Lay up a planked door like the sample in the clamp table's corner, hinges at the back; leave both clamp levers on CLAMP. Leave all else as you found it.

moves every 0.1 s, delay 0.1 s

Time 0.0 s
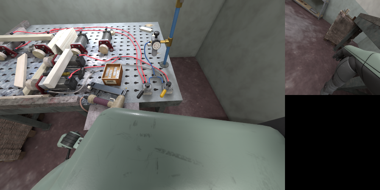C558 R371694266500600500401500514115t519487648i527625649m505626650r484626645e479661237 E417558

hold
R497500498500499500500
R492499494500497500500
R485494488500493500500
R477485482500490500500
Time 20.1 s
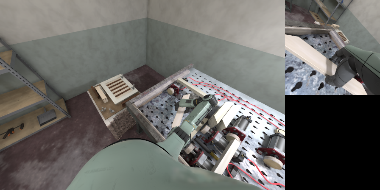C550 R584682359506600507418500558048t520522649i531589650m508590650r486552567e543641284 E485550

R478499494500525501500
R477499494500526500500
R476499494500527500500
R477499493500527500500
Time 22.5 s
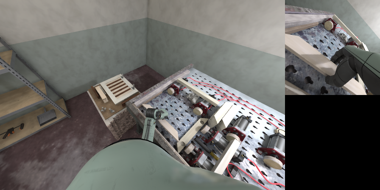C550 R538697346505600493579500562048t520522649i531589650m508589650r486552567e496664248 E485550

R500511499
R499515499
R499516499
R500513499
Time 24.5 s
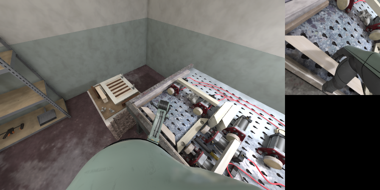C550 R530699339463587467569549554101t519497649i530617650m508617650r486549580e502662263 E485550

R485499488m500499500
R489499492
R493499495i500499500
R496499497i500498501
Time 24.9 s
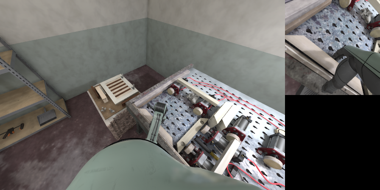C550 R525698335463587466568550553102t519496649i531618649m508617650r486548580e501662259 E485550

hold
Ri500498501m500498500
hold
R500499500i500497500m500497500
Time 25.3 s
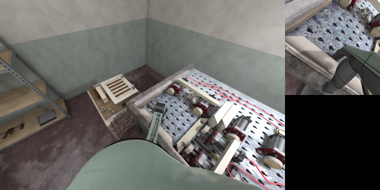C550 R524698335463586466568550553102t519496649i530617650m508617650r486548580e500663259 E485550

R502495502502500499500
R506488504504501498500
R511477503508505494500
R517469504512509490500t500502500i500498500m500498500
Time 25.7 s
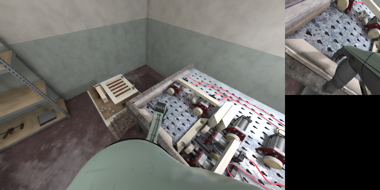C550 R527693337466590474572543554099t519496649i530615650m508615650r486548580e500663258 E485550

R530473508509514487500t500505500i500495500m500495500
R543480513505519486500t500508500i500492500m500492500
R549483516504521487500t500510500i500490500m500491500
R550484516504522486500t500510500i500495500m500495500
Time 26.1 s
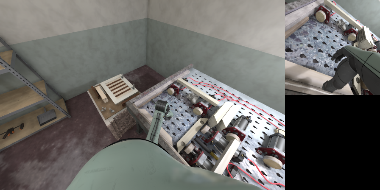C550 R545683342480598491591522536082t520505649i530606650m508607650r486548580e502662263 E485550

R550483515503522486500t500504500i500495500m500495500
R550482515503522487500t500503500m500496500
R551482517502523490500t500506500i500496500m500496499r500500499
R551483518501523493500t499500500i500499500m500499500r501500500
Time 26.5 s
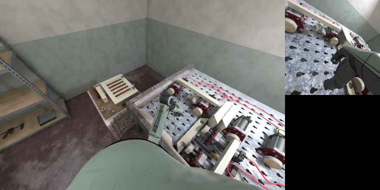C550 R568675350495600499600505504070t520512649i530601650m508601650r486548579e509657276 E485550

R549484517500522495500t500501500i500498500m500498500
R544486514500519497500t500499500i501500500m500500501r500500501
R531489510501513498500
R519493505501508499500i500501500m500501500
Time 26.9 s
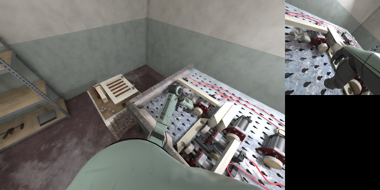C550 R586669355499600500597501476069t519512649i531600650m508601650r487548580e519649290 E485550

R508497502500504499500
hold
hold
hold
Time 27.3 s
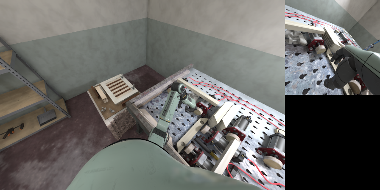C550 R588668356500600500596500473070t519512649i531601650m508601650r487548580e521647291 E485550

hold
B505500494
B513500483
B523499471
R501501502 B531499461
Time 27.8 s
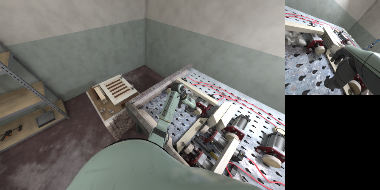C550 R588668356500600500596500473070t519512649i531601650m508601650r487548580e521648294 E485550

B538498454
B543498447
R501500500 B546498443
B548498441
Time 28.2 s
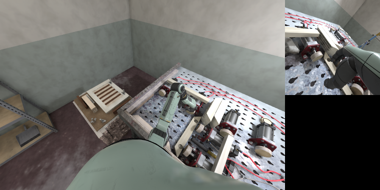C550 R588668356500600500596500473070t519512649i531601650m508601650r487548580e522647294 E485550

B547497441
B544498444
B539498452
B533498459
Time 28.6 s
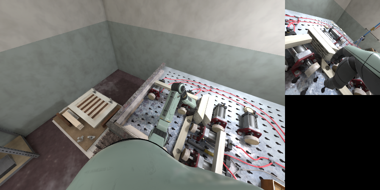C550 R589668356500600500596500473070t519512649i531601650m508601650r487548580e522647292 E485550

B526499468
B517499481
R499499499 B508500491
R498499499 B503500491
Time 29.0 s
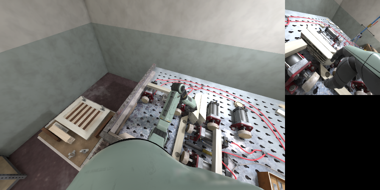C550 R589668355500600500596500473070t519512649i531601650m508601650r487548580e521647291 E485550

B505499479
R501500499 B509499464
B512499456
B513499456
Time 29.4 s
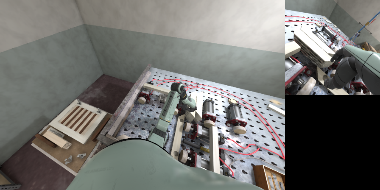C550 R588668356500600500596500473070t519512649i531601650m508601650r487548580e522647292 E485550

B511499462
B507499475
hold
R499499500
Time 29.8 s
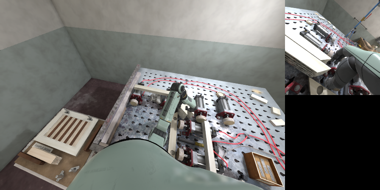C550 R588668356500600500596500473070t519512649i531601650m508601650r487548580e521647291 E485550

R499500500500500500500
hold
R500500500
hold
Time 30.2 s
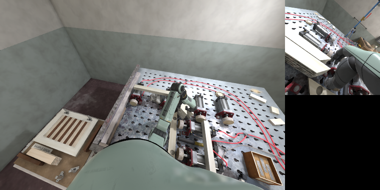C550 R588668356500600500596500473070t519512649i531601650m508601650r487548580e521647291 E485550

hold
R501507499 B500500500
R503515498
R504522497
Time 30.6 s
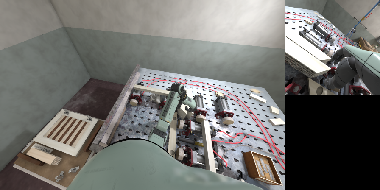C550 R589671356500600500596500473070t519512649i531601650m508601650r487548580e520648290 E485550

R503526498500501500500
R501525499
R499520502
R497512507
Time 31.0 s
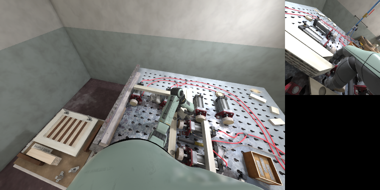C550 R590682355500600500596500472070t519512649i531601650m508601650r487548580e519650288 E485550

R496505512
R496501514
R496500515
R498500517
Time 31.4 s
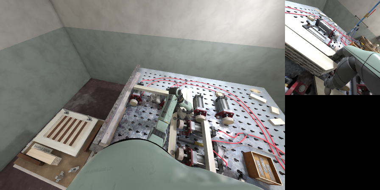C550 R588683361500600500596500472070t519512649i531601650m508601650r487548580e519648292 E485550

R500499518
R503499520i500499500
R506500522
R507500523
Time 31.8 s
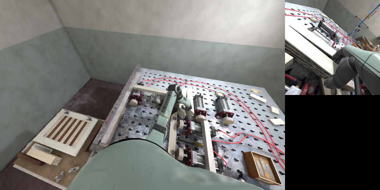C550 R589683370500600500596500472070t519512649i530601650m508601650r487548580e522642299 E485550

R506499523
R506499523
R506500523
R506500523
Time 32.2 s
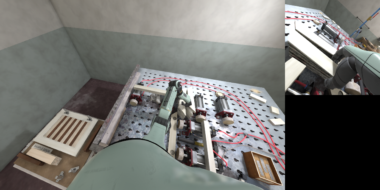C550 R592683381500600500596500472070t519512649i531601650m508601650r487548580e525634308 E485550

R506499522
R507499519
R507500515501501500500t500501500i500498500m500498500
R507501510501503500500t500504500i500495500m500495500
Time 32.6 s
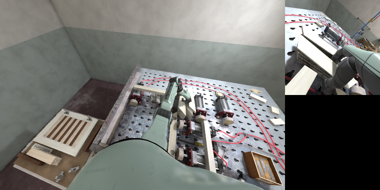C550 R595683388500600500596500471069t519512649i531600650m508600650r487548580e528626314 E485550

R507501505500504500500i500495500m500495500
R505500502500503500500t500504500i500495500m500496500
Rt500500499i500499500m501500500
Rt500507499i500497499m500497499r500500498
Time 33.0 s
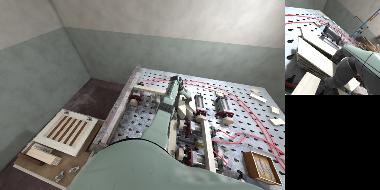C550 R597684390500600500594500467059t520516649i531595650m508594650r487548580e530619319 E485550

Rt501515498i500493499m500493498r500500496
Rt501524497i499488499m500488498
Rt502530493i499484498m500484496r500500496
Rr500500497
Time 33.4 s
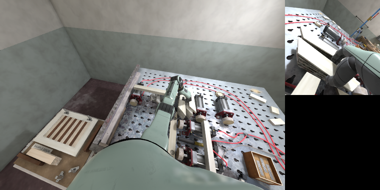C550 R597684390500600500594500467049t520523648i531591650m508590649r487548576e530619319 E485550

Rt502531493i499482497m499483496r500500497
Rr500501497
Rr500501497
Rt502531492r500501497
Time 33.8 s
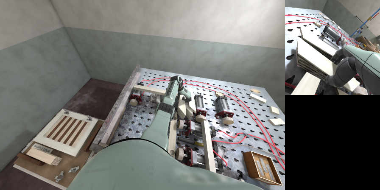C550 R597684390500600500594500467048t520523648i531590650m508590650r487549572e530619319 E485550

hold
Rt502530493i498484497r500501497
hold
R499497500
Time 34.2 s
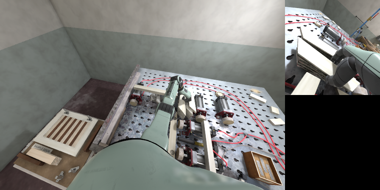C550 R597684390500600500594500467048t520523648i530590650m508590650r487550568e530619319 E485550

R499489500t502529493m500485496r500501499
R499479500
R498470499500498500500
R493473497500494500500
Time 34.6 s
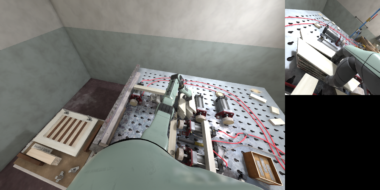C550 R596676390500600500595500468048t520523648i530590650m508590650r486551567e529621318 E485550

R485484494500489500500
R479493492500486500500t502528493i499485497
R476496491500484500500
R473497491500482500500
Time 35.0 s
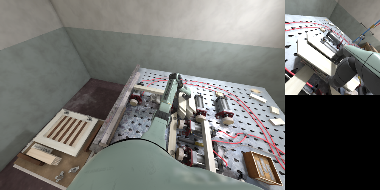C550 R588671387500600500599500488048t520523648i531590650m508590650r486551567e524633309 E485550

R470499489500480500500
R467500488500477500500
R463500487500474500500
R460499486500473501500
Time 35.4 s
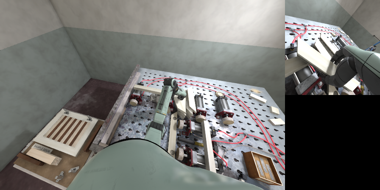C550 R573671382501600500597499524048t520523648i531590650m508590650r486551567e515646296 E485550

R459499485500472501500
R460500486500472501500
R461501486500473501500
R460502486500473501500
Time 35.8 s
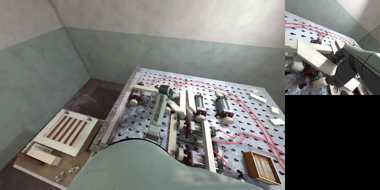C550 R555671376501600500578499562048t520523648i531590650m508590650r486551567e508655282 E485550

R460503486500472501500
R460503486500472501500
R460503486500472501500
R460503487500472501500
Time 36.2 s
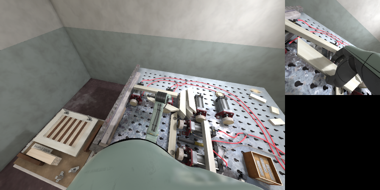C550 R537672369501600500545499589048t520523648i531590650m508590650r486551567e504660270 E485550

R460504487499472501500
R460504486499473501500
R459504486500473501500
R459504486500472502500
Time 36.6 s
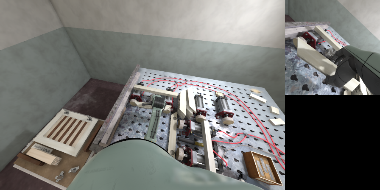C550 R519674363502600501504499600048t520523648i531590650m508590650r486551567e500662262 E485550

R460504486499472502500
R460503487499472501500
R460503487499472501500
R460504487499472501500
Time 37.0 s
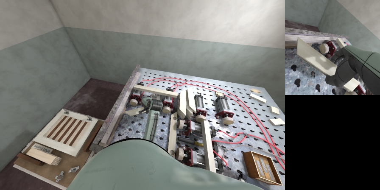C550 R501675357502600501461500592048t520523648i531590650m508590650r486551567e499662259 E485550

R459504486499472502500
R460504486499473502500
R460504487499473501500
R460509487499472501500
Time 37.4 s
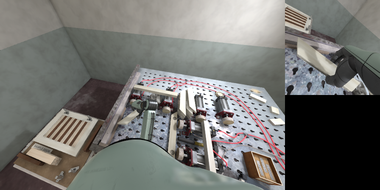C550 R483677351501600501427500568048t520523648i531590650m508590650r486551567e497662260 E485550

R460516487499472501500
R464527488499475501500
R470538490499480501500
R479537493499486501500t503527493
